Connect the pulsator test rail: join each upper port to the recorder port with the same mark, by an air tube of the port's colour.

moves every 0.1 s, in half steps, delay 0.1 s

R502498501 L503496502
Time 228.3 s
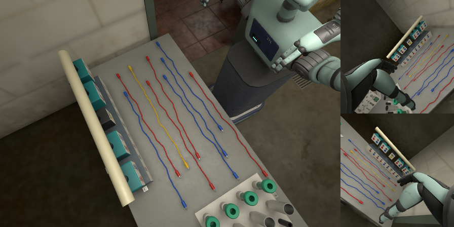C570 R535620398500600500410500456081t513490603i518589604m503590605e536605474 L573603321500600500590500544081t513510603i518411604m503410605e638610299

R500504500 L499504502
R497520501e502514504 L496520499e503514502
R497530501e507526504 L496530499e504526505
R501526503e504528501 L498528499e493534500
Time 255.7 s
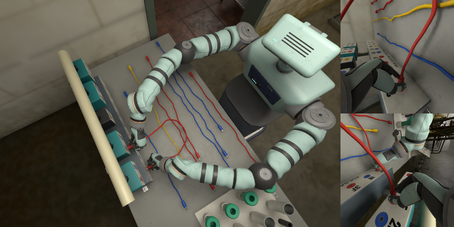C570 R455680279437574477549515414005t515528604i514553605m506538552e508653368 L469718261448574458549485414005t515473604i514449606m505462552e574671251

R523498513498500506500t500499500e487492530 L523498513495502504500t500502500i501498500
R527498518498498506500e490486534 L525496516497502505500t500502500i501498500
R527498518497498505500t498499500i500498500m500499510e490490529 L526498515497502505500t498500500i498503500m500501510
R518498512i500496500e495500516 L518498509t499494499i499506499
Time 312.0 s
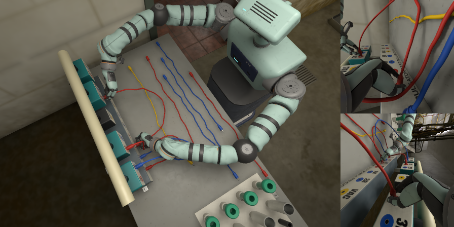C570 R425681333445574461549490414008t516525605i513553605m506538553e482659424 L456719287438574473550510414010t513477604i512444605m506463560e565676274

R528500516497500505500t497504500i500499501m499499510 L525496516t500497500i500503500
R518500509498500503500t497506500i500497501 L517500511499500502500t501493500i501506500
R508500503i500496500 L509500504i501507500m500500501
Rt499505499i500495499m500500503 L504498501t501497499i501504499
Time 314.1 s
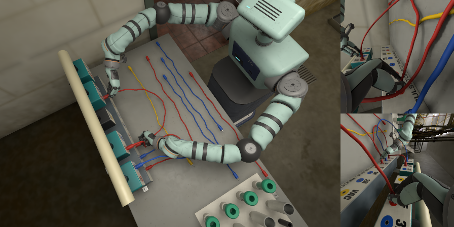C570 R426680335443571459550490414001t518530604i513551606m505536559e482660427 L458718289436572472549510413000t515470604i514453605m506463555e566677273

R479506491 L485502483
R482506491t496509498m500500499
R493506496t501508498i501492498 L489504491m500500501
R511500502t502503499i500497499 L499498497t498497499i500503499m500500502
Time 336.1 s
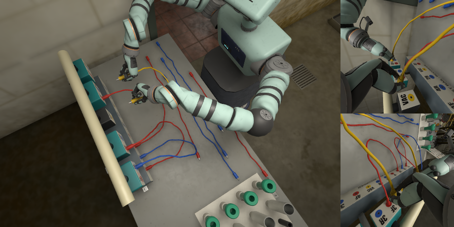C570 R442667349427567490546538420002t513529604i513550605m506538553e480637439 L458666322439575473550509414002t512471604i513450605m505462553e567643290

hold
hold
hold
hold
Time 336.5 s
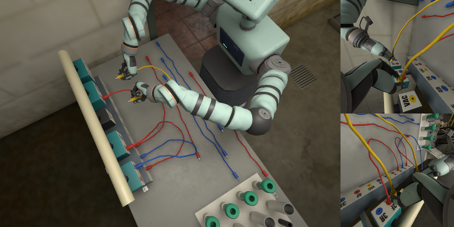C570 R443666349426567490546539420002t513529604i513550605m506538553e477637441 L458666322439575473550510414002t512471604i513450605m505462553e564643293

hold
hold
hold
hold
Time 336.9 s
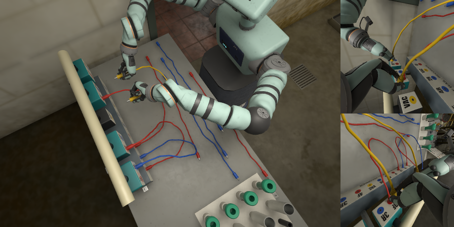C570 R442666349426567490546539420002t513529604i513550605m506538553e477637441 L457666323439575473550510414002t512471604i513450605m505462553e564643293

hold
hold
hold
hold
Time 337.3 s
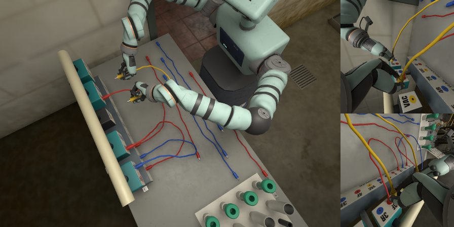C570 R442666349426567490546539420002t513529604i513550605m506538553e477637441 L457666323439575473550510414002t512471604i513450605m505462553e564643293

hold
hold
hold
hold
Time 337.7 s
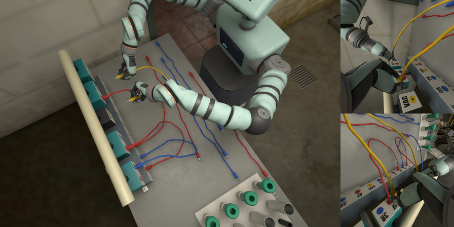C570 R442666349426567490546539420002t513529604i513550605m506538553e477637441 L457666323439575473550510414002t512471604i513450605m505462553e564643293

hold
hold
R500512500 L502498501
R496530499 L500502500
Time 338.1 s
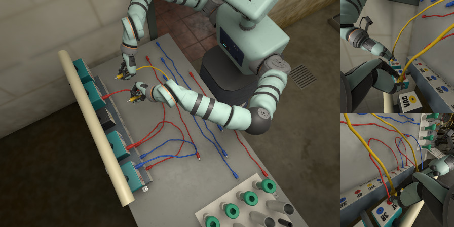C570 R442666349426567490546539420002t513529604i513550605m506538553e477637441 L457666323439575473550510414002t512471604i513450605m505462553e564643293

R491556496501502498500 L497506501
R486576493502502497500 L494508501
R483588493502502497500 L494510498
R483590493 L493512496
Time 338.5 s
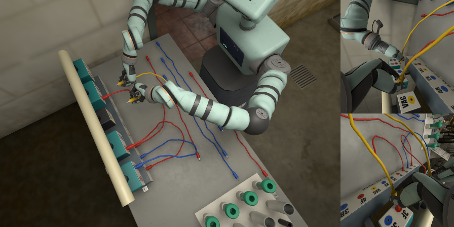C570 R439681348427568492546539420002t513529604i513550605m506538553e475643440 L456668322439575473550510414002t512471604i513450605m505462553e563644293

R487588494501500498500e491544485 L492518497
R492586495t502522490i504477489 L491524496
R495586497 L487528494
R495582497 L484532492
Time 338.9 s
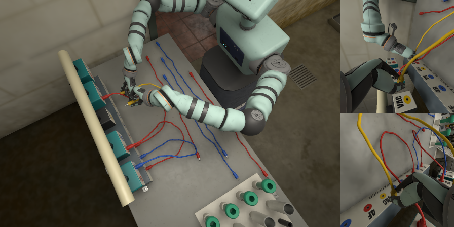C570 R436701346428569492546539420002t513529604i514550605m506537553e472652438 L453673321439575473550510414002t512471604i513450605m505462553e561647293

R492568495 L479530489
R490550493 L474526485
R488534492 L470518483
R487520491 L469514482t505476489
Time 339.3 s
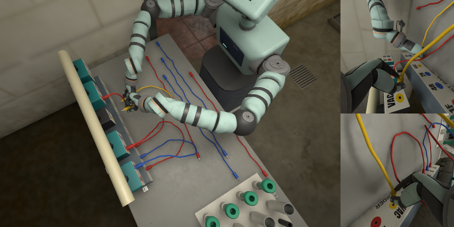C570 R434716344428569492546539420002t510530603i515551605m506537553e471661435 L448680318439575474550510414002t512471604i513450605m505462553e557653294

R488512492 L475510486
R493506496 L486506493
L495500497
L502496501500500500500
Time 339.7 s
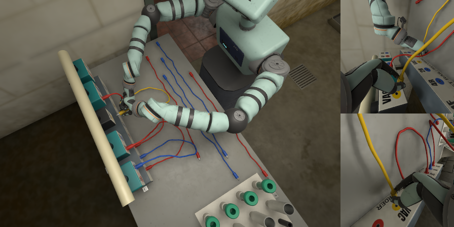C570 R431719343428569492546539420001t510530603i515551605m506537553e472665432 L442683315439575474550510414002t514471604i513450605m505462553e552657298

hold
hold
R502498501
R498496499 L500496500t502476489
R491492496 L493492496
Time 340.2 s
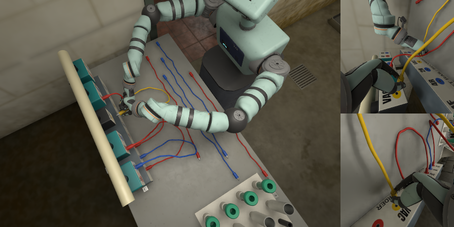C570 R431719343428569492546539420001t510530603i515551605m506537553e472665432 L442683315439575474550510414002t514471604i513450605m505462553e551657298

R486490496 L490490493
R484492495 L487492494
R487494494 L490492493
R490496493 L492494495
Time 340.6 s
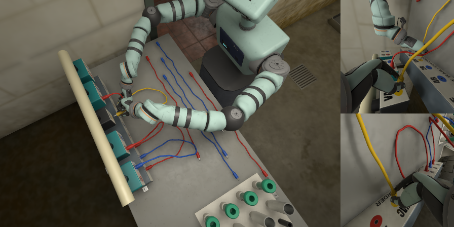C570 R428718341428569492546539420001t510530603i515551605m506537553e473666430 L440682313439575474550510414002t513471604i513450605m505462553e549658300

R493496493 L493494496
R497498493 L497494498
R501500496 L498494499
R499502497
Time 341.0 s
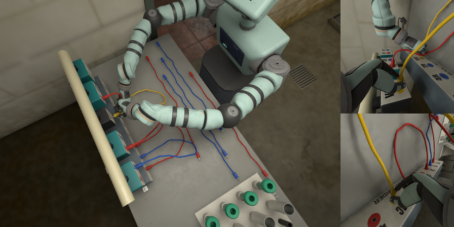C570 R426718340428569492546539420002t512530603i515550605m506537553e473667427 L438681312439575474549510414002t514471604i513450605m505462553e547659303

hold
hold
hold
R497498498 L498498496
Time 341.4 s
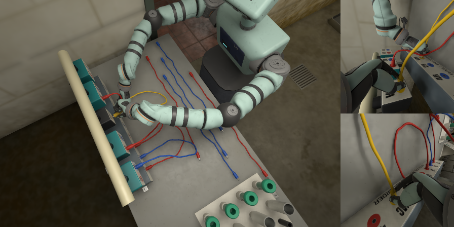C570 R426718340428569492546539420002t513530604i515550605m506537553e474668426 L438681312439575474550510414002t514471604i513450605m505462553e546659303

R493498496 L494500494
R490500493 L494502491
R489502495 L492502490t500476490
R492500497 L494502491
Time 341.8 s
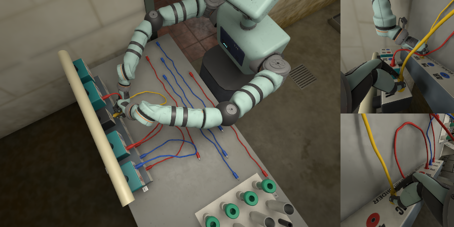C570 R425718339428569492546539420002t513530604i515550605m506537553e474668425 L437681311439575474549510414002t515471604i513450605m505462553e545659304

hold
hold
L496500495
hold
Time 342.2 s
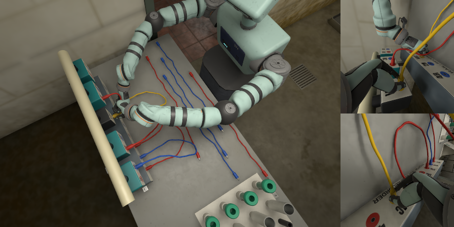C570 R425718339428569492546539420002t514530604i515550605m506537553e475669424 L436681311439575474549510414002t515471604i513450605m505462553e544660305

Rt501522491 Lt499482493i503518493
R498498499t501516494i501482492m500500502 L499500497t500494498i501506498
R500498500t499504499i499494498m499499506 L501498498t500501500i500499500
R500498500t499495501i498503500m499499507 L503498499t500501500i500499500
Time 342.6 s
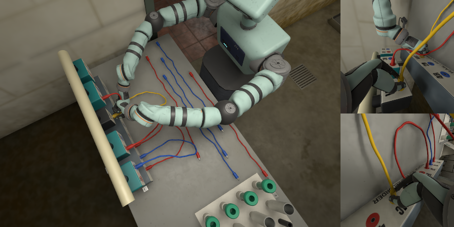C570 R425718339428569492546539420002t514529604i514550605m506537554e474669425 L436681311439575474549510414003t515471604i513449605m505462553e544659305

R502496501t499494501i499505500 L505498503t500502500i500499500
R512496508499500502500t499495500i499505500m500500504 L513496509498500503500t500502500i500498500e510494488
R522496514497500505500m500500504e491488521 L523496513497500505500t500503500i500497500
R528496516496498507500i500501500m500501504e492486523 L528496516496500507500
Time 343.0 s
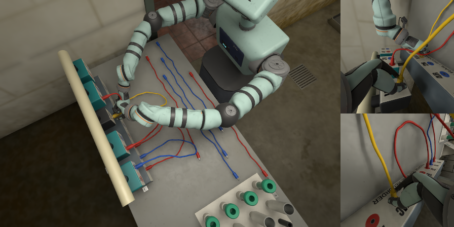C570 R426719339428569492546539420010t513524605i513555605m505536561e473666428 L437681311438574473550510414007t515474605i513447606m505462553e548658301

R526500515t500504500i500498500 L526496515498500506500t498497500i500504500m500501509
R518500509499498502500t500505500i500496500m500501500 L518498509t498496499i500504499
R508500505i500496500m500500499 L508500505500500500500t499488497i501511497m500501506
R503500502t499504500i500495500 Lt499499500i500502500m500500503
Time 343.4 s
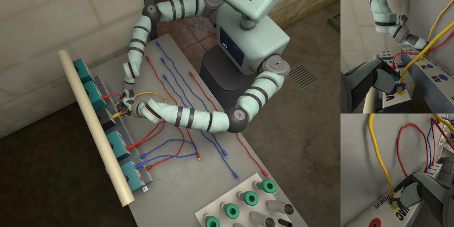C570 R430719341426566490546539420008t513525604i513554605m505537564e472665432 L441681313436571472549510414005t514473605i513448606m505464559e552657298

R502498501t500502499i500497499 L502498501t500493498i501508498m500500501
R498496499t501510497i502490497m500500498 L500496500t501486494i502515494m500500498
R497496498t500501500i500498500m500499500 L497496498t502478491i504521490
R497496498t501509497i502491497m500500498 L497496498
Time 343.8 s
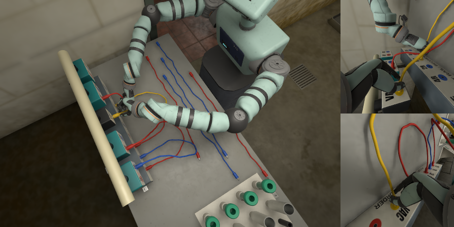C570 R430719341426566489546539420000t513530604i513549604m505537562e472665431 L441681313436572472549510414000t513469603i514453604m505464561e552657298

R494498498t501517493i502484493m500500497 L496498495t502480491m500500497
R489500498t502521491i504479490m500500497 L491500492t502480491i504520490
R486500496m500500497 L488502490m500500497
R483502493m500500497 L484504487m500500497
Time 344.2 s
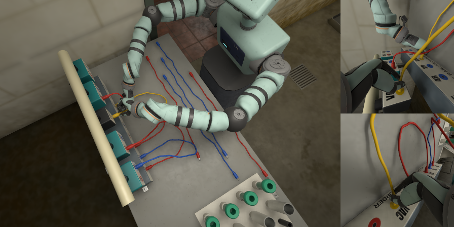C570 R429719341426566489546539420000t514532603i514547604m505537559e472666430 L441681313436571472549510413000t514468603i514453604m506463558e551658299

R478504493 L482504488
R477504495m500500497 L481506485
R476504496 L481508485m500500498
R476504496 L485504486
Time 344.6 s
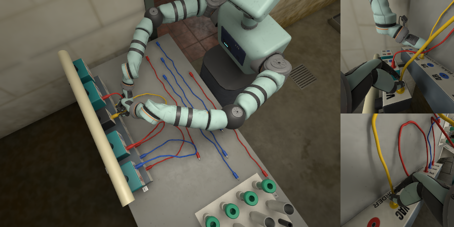C570 R428719340426567489547539420000t516532603i514546604m505537556e473668428 L439681312436572472549510413000t514468603i514453604m506463555e548659301

Rt499520491m500500498 L487504487
hold
Lm500499499
Rm500501499
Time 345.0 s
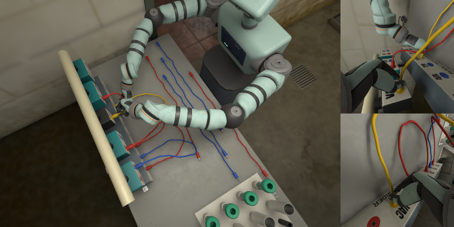C570 R428719340426567489547539420000t516531603i514546604m505537554e473668428 L439681312436572472549510413000t516467603i514453604m506463553e548659301

R481504497 L487504487
R476502496 L485504483
R474502495 L483504482
R477504495 L482504484
R485504497t499518492i503483492 L489502491t499483493i503518492m500500501
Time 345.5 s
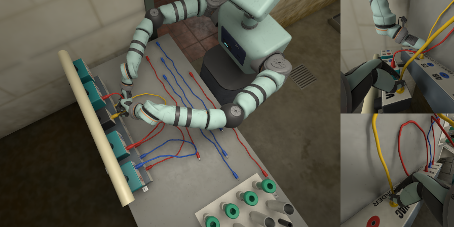C570 R428718340426567489547539420000t516531603i514546604m505538553e473668427 L439681312436572472548510413000t516467603i514453604m506462553e547660302

R499498502t498508497i501493497m500498503 L501498498t498493497i501507497m500500503
R508496505t497496500i499505500m500499507 L507494504t497505501i499495501m500501507
R508496505t497491501i499510501m500499508 L508494505t497510501i499491501m500501508
R508494505t498491501i499511501m500500507 L510492507t496510501i498490501
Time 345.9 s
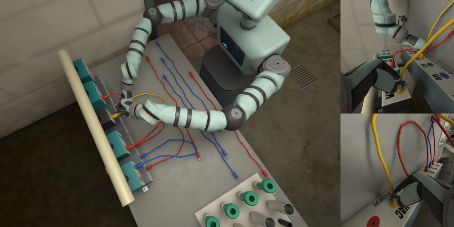C570 R428719340426566489546539420000t515530603i514547604m505536556e472666429 L439681312436572472549510414000t516469603i514452604m506463555e549658300

R511490505t498493501i499507501m500501505 L513488506t498508501m499500504
R510480507t499497500 L513480506t499503500i500497500
R510468507i500499500m500501502 L510468507
R508460505t500501500i500499500 L507460504i500501500e496480509
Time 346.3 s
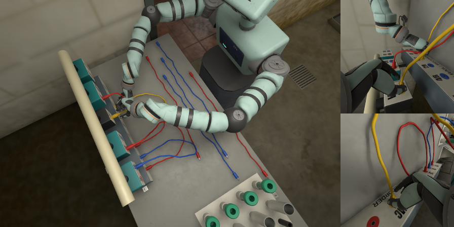C570 R429717341426566489546539420013t513522604i513557605m505537563e472665431 L441679313436571472549510414012t512478605i512443605m505463562e551657298

R505460503m500499500 L507462504
R505472503m500499499 L507472504
R503486502 L503486502
Rm500500499
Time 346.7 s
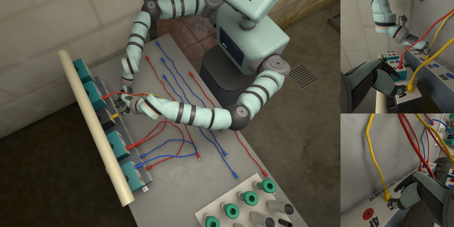C570 R430710341426566489546539420011t513523604i513556605m505537564e472661433 L442672314436571472549510414012t513478604i513444605m505463562e552652299

hold
hold
hold
R508484505 L517492511
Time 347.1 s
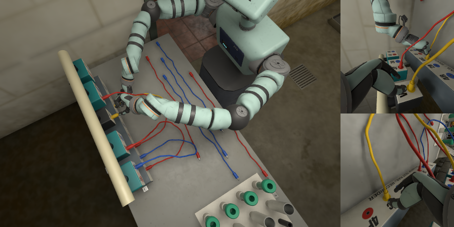C570 R430710341426566489546539420011t513523604i513556605m505537563e472661432 L441672314436572472549510414012t513478604i513444605m505463562e552652299

R514468512 L533486519
R524446518e502466516 L552476530
R531428522e503454521 L566474538
R532416524 L561476535
